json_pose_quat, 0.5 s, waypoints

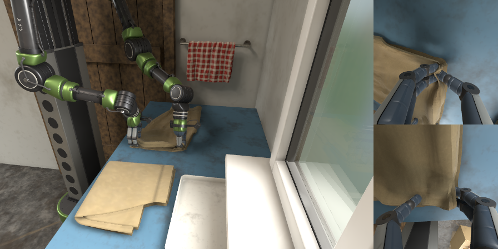R 322 -70 19, 0 3 -100, 20 -98 -3, 56, tips 0 -37 146, 12 36 146, -12 36 146. L 538 -49 30, -5 24 -97, 19 -95 -25, 0, tips 0 8 143, 12 -3 146, -12 -2 146. Base. Camera 831 -845 597, -28 83 -48, 94 33 2
{"right": {"position": [0.322, -0.070, 0.019], "rotation": [0.013, -0.995, -0.100, 0.001], "gripper": 0.056, "thumb": [0.000, -0.037, 0.146], "index": [0.012, 0.036, 0.146], "middle": [-0.012, 0.036, 0.146]}, "left": {"position": [0.538, -0.049, 0.030], "rotation": [0.124, -0.988, -0.096, 0.013], "gripper": 0.000, "thumb": [0.000, 0.008, 0.143], "index": [0.012, -0.003, 0.146], "middle": [-0.012, -0.002, 0.146]}, "base": [0.000, 0.000, 0.000]}

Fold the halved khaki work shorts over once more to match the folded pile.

{"right": {"position": [0.321, -0.067, 0.015], "rotation": [0.014, -0.995, -0.100, 0.001], "gripper": 0.043, "thumb": [0.000, -0.030, 0.146], "index": [0.012, 0.029, 0.146], "middle": [-0.012, 0.029, 0.146]}, "left": {"thumb": [0.000, -0.018, 0.127], "index": [0.012, 0.021, 0.131], "middle": [-0.012, 0.022, 0.131]}}
